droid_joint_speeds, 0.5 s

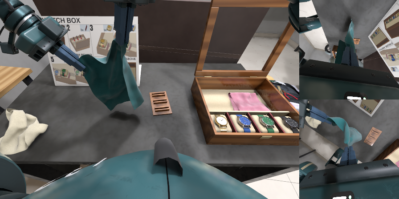R joints 111 3 -72 79 -70 98 34, 390 97 313, -1 24 -97, 76 -63 -16, 2. L joints 134 72 -121 111 -47 73 128, 402 239 224, 5 -58 -81, 100 8 1, 2. Torso joints 260. Base. Head 6 49. Camera 107 8 435, 66 7 -75, 10 -100 0

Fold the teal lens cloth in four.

[-0.09, 0.06, 0.03, 0.12, -0.06, 0.05, -0.63, 0.99, 0.19, -0.07, 0.05, 0.00, -0.12, 0.35, 0.18, 1.00, 0.000, 0.000, 0.000, 0.000, 0.00, 0.00]
